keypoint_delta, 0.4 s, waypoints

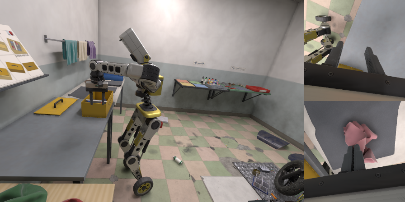R -534 494 1550, 0 100 0, -1 0 100, 2. L -271 328 741, 0 100 0, -96 0 -28, 49. Base. Camera 1400, 5 35 94, 99 -13 0

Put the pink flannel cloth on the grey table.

R526352486473499495474499504 L500500500 B500500500
